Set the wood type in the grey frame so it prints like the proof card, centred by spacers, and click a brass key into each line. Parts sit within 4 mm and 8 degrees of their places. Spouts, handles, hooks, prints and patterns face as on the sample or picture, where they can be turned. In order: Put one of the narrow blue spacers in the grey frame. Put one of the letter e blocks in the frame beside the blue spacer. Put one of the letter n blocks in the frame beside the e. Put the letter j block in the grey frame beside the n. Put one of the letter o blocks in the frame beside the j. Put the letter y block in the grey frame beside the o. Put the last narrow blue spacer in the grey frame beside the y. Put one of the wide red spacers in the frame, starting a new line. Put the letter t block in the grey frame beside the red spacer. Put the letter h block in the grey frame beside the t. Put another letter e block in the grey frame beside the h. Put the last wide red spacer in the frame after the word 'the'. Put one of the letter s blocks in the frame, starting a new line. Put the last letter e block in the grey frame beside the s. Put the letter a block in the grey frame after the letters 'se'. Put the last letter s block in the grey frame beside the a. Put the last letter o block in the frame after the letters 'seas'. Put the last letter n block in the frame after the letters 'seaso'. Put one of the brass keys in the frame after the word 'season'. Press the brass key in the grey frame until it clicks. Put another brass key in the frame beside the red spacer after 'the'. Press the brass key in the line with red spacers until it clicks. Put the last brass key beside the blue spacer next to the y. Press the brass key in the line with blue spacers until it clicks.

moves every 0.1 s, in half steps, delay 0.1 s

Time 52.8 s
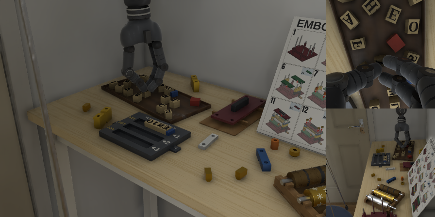C525 R487595486507600495589496544000t500491676i515513679m485506676e538433438

R498496498
R498490498
R498470500
R498454496500504500500
R498456480502530500500e540500480
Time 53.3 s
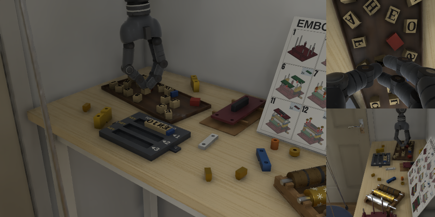C525 R487590485507600496590496544000t500491676i515513679m485505676e540429437

R498468462506560501500e566534463
R499480452506582501500e571550455
R499490448506594501500e563548456
R497494451506600501500
R497498453506600501500
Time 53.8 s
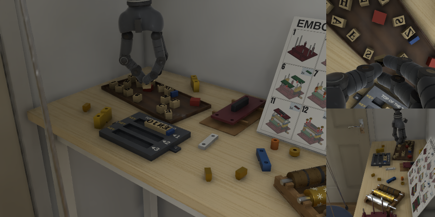C525 R487585474504600498596496472000t500491676i515513679m485505676e557438426

R497498455506600503500
R497498455504600504500
R499500456504600504500e543540456
R498498458502600504500
R496498457502600504500
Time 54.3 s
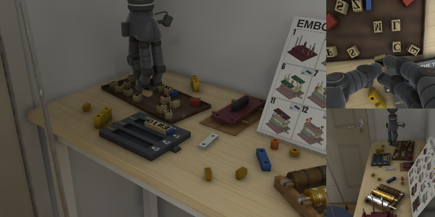C525 R487586464500600500545500411000t500491676i515513679m485505676e567447417

R497498455502600504500
R499498454501600506500e535538451
R499500452499598508500e533536451
R497502449497596508500e533536449
R497502453497584506500
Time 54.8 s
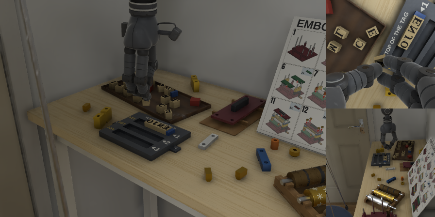C525 R486586450496600503449501414000t500491676i515513679m485505676e579459402

R496504457500566504500
R497508470500544504500
R498508482500526502500
R499504492498512502500
hold
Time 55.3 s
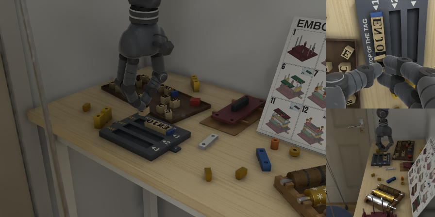C525 R486588443494600504421498439000t500491676i515513679m485505676e582465396

R498498500500500500500
hold
R498498500500502500500
R502506500500512502500
R506514501500524504500
R504516500500520504500
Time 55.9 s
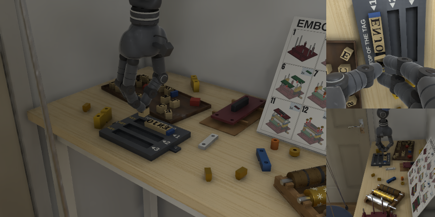C525 R487589444493600504417497444000t500491676i515513679m485505676e583466393

R500514498
R496512498
R496508498
R496504498
R496502496
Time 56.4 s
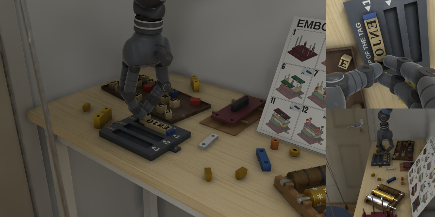C525 R487593444492600505414496449000t500491676i515513679m485505676e583469392

R496502496
R500504496
R500504496
R500504498
R500504498
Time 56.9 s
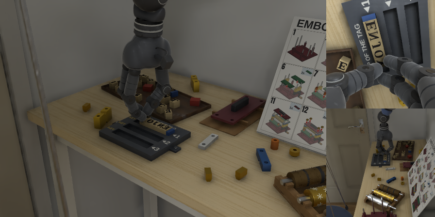C525 R487594443492600505414496449000t500492676i515514679m485505676e583469392

hold
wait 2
Rt500507497i500489496m500499500
Rt500502498i500494497m500503500
Rt500495500i500498498m500507501
Rt500492501i500500499m500509502
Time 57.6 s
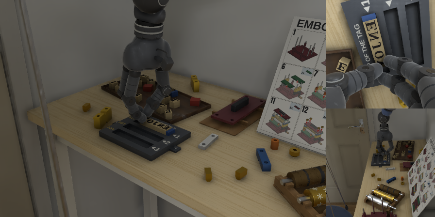C525 R488595443492600505414496449000t500491675i515513678m485508676e583470391

Rt500492502i500501500
Rt500496501i500502500
R496494498t500497500i500502500m500503500e502492504
R498486498i500502500m500502500
R500478504500492498500t500499500m500501500
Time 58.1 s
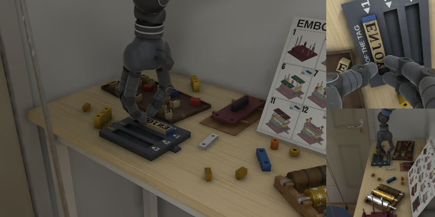C525 R488594443492600505414496449010t500483677i515515678m485515678e583469392

R505476515502478498500
R509480525502456496500
R516486536505432494500
R519490544505416492500
R522494542505408492500e489460533
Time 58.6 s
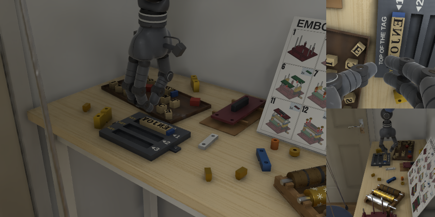C525 R491590450494600504446500416011t500482677i515516678m485516678e582461397

R520494542505404492500e486458535
R518496538505404492500e484460535
R516498536505404492500e482462534
R516498536505402492500e483462532
R516496536503402494500e481462532
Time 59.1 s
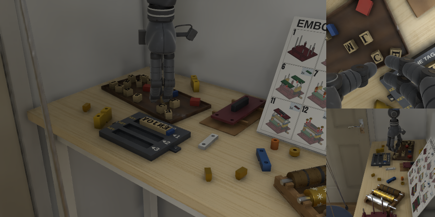C525 R497590461497600503532504405011t500482677i515516678m485516678e578450407

R516496536503404494500e478460534
R516496536503404494500
R516498538501402494500
R518498538501402494500
R520496542501404494500
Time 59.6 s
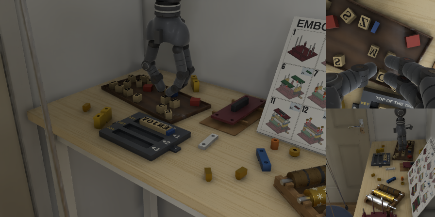C525 R501590470499600502590502457011t500482677i515516678m485516678e573442414

R522496542501408494500
R518496540500420496500e464464534
R516496536500438496500e467472531
R513496528500458496500
R506498517500476498500
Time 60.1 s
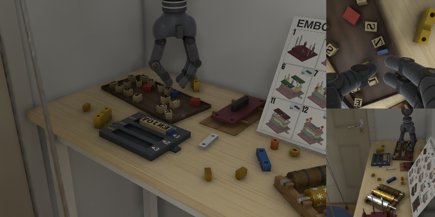C525 R507590482502600502596498530011t500482677i515516678m485516678e563431423

R503496506500490500500
hold
hold
hold
R496506502500500498500
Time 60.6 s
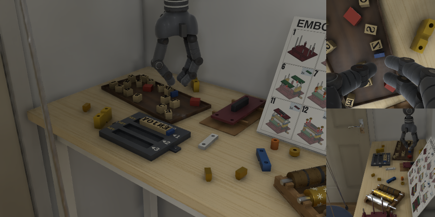C525 R508590482502600502594498534011t500482677i515516678m485516678e563430424

R493514505
R491520505
R494518503
R496516500500502500500
R498512500
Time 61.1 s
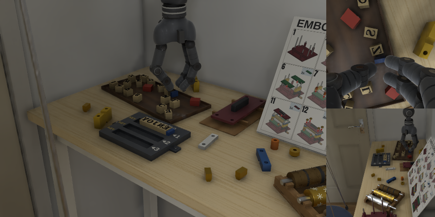C525 R507594484502600501594497534011t500482677i515516678m485516678e560433425

R498508498
R498504500t500504500i500496500m500496500
Rt500505500i500495500
Rt500505500i500495500m500495500
Rt500505500i500495500m500495500
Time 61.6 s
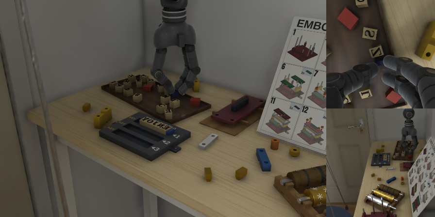C525 R507596484502600501594498533003t500487677i515512678m485512678e560435425

R498498498t500505500i500494500m500495500
Rt500501499i500498499m500499499
Rt500504497i500495497m500498498
Rt500508496i500492496m500496498
Rt500507497i500494497m500497499
